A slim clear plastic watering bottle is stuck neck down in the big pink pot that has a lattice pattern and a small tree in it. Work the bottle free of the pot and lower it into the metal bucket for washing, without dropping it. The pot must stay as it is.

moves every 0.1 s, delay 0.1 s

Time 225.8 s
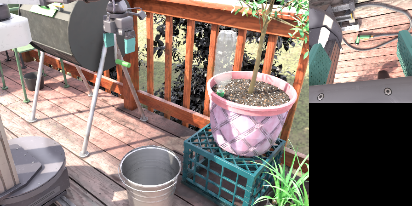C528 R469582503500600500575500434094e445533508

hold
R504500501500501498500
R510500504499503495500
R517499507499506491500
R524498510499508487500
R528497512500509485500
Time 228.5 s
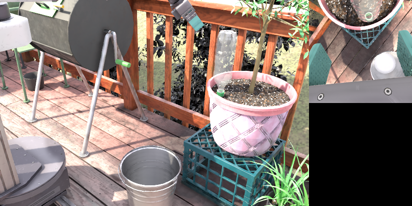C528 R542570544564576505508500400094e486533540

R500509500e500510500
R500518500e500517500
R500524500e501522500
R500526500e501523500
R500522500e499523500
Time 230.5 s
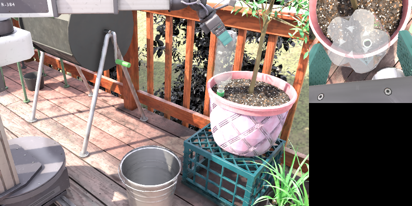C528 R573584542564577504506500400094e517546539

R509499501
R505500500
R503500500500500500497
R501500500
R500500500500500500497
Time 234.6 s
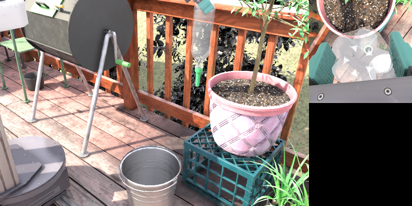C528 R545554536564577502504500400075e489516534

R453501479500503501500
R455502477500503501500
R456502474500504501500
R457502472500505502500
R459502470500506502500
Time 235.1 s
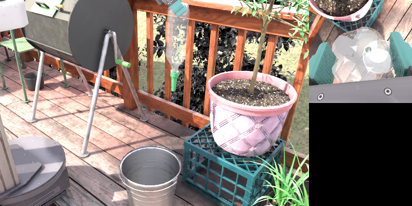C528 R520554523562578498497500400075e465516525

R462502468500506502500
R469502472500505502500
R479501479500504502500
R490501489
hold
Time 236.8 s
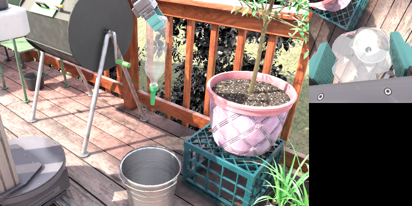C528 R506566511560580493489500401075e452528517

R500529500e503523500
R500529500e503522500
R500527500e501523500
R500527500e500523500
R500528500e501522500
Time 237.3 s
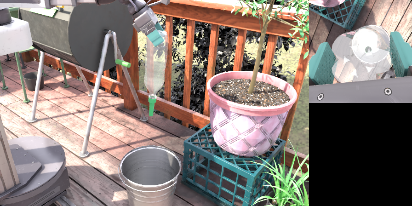C528 R506579511559581494489500401075e452540517

R500527500e501522500
R500527500e500522500
R500527500e500522500
R500527500e500522500
R500527500e500522500
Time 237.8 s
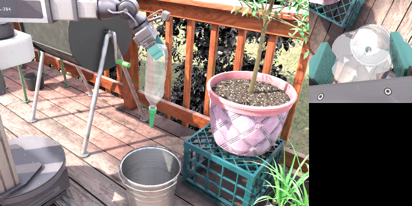C528 R506591511558581494489500401075e453553517

R500527500e500522500
R500527500e501522500
R500526500e500523500
R500527500e500523500
R499527500e500522500
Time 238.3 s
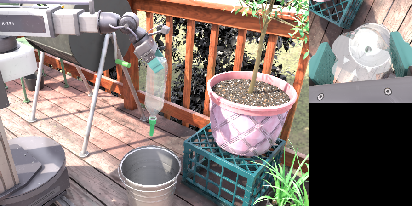C528 R506604511559581494489500401075e453565517

R499528500e501522500
R500528500e501522500
R501526500e501522500
R500526500e500522500
R500528500e501522500
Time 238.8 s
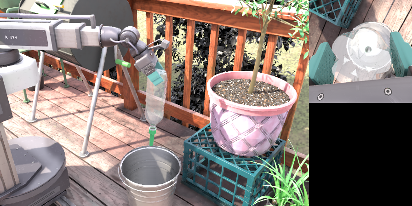C528 R506616511559581494489500401075e452578517

R500528500e501523500
R500527500e500522500
R499526500e499523500
R500526500e500522500
R500527500e501522500
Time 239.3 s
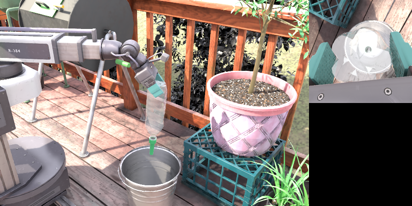C528 R506629511559581494489500401075e452590517

R500527500e501522500
R500527500e501523500
R500527500e501523500
R500527500e501522500
R500527500e501522500
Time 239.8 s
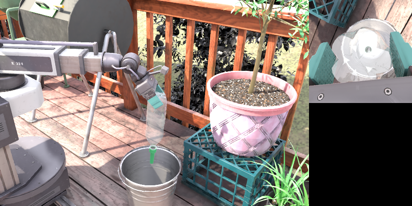C528 R506641511559581494489500401075e452603517

R500526500e500523500
R500524500e499523500
R500520500e497522500
R500516500e498517500
R500511500e499511500
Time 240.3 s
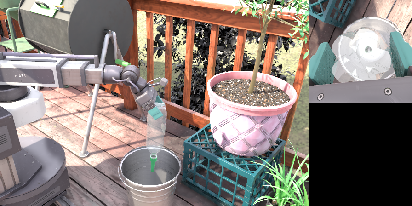C528 R506653511560580494489500401075e452614517

R500506500e500506500
R499503500e500503500
hold
R500500500
hold
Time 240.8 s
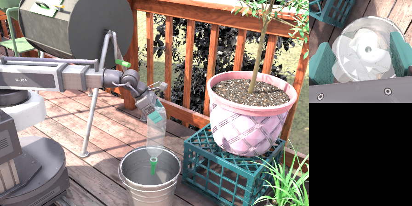C528 R506655511560580493489500401075e452616517

hold
R508504499500500504500
R517509498501500509500
R525513496501500514500
R529514496501500517500
R531513496502500518500
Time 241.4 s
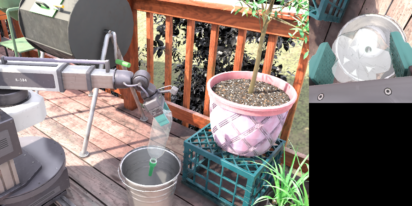C528 R515660510544590495489500401075e469616515

R529511496502501517500
R522507496501500513500
R514504498501500509500
R506502499
hold
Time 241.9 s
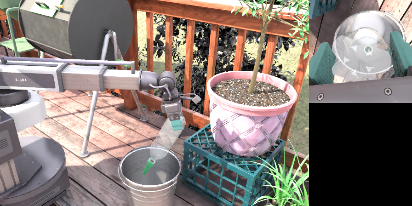C528 R525663508525597497488500401075e488616512

hold
R500500500
hold
R500503500e501503501
R500508500e501508501
R500515500e501515501
R500521500e501520500
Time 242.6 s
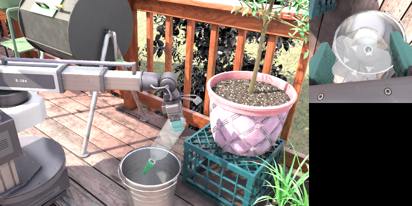C528 R525666508525597497488500401075e488619512

R500525500e502523500
R500529500e503523500
R500529500e503523500
R500530500e502523500
R500529500e501523500
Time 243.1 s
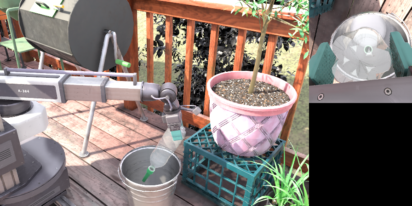C528 R525678508524597497488500401075e489632512

R500528500e501522500
R500529500e501523500
R500528500e501522500
R500529500e501522500
R500529500e501523500
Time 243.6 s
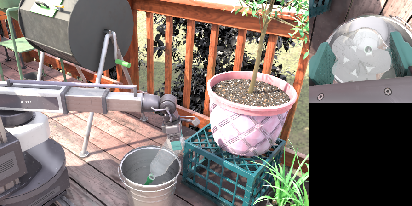C528 R525690508524597497488500401075e489644512

R500529500e501523500
R500529500e501522500
R500529500e501523500
R500527500e500522500
R500524500e499522501
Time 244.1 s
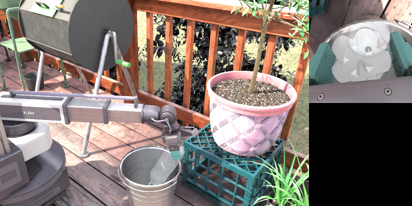C528 R525703508524597497488500401075e489657512

R500518500e499518501
R500510500e500510500
hold
hold
hold
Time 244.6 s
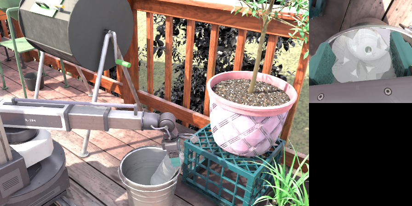C528 R525709508525597497488500401075e488662512

hold
R500500500500500500519
hold
hold
hold
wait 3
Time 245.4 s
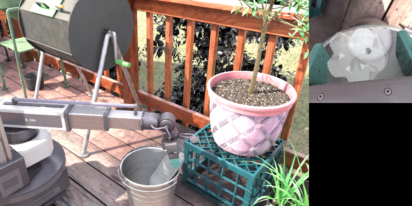C528 R525709508525597497488500401094e488662512

hold
R500499500
R500494500e501494500
R500487500e501487500
R500479500e500481500
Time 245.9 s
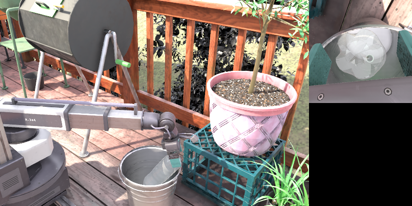C528 R525708508525597497488500401094e488659512

R500474500e499478501
R500470500e498477501
R500471500e499477501
R500471500e499478500
R500472500e500478500
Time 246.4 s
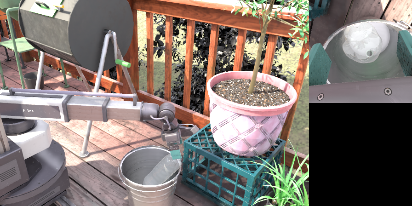C528 R525695508526596497488500401094e488647513

R500471500e500477500
R500471500e500477500
R500472500e500477500
R500473500e501478500
R500476500e501478500
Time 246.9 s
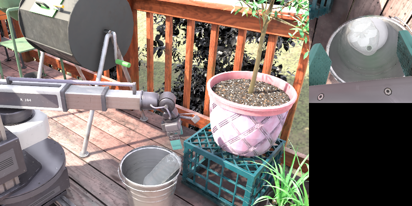C528 R525683508526597497488500401094e488635513

R500481500e502480500
R500490500e502490500
hold
hold
hold
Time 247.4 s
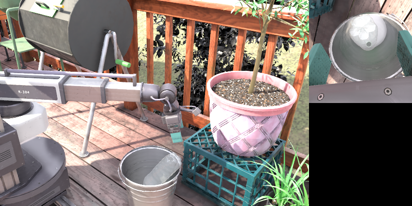C528 R525677508525597497488500401094e488629513

hold
hold
hold
hold
hold
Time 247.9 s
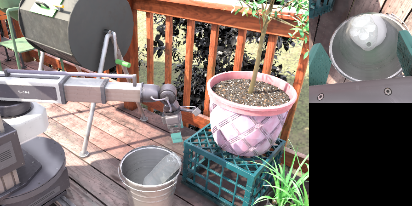C528 R525677508525597497488500401094e488629513

hold
hold
hold
hold
hold
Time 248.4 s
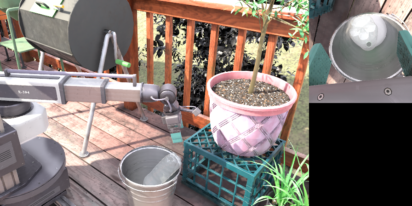C528 R525677508525597497488500401094e488629513

done
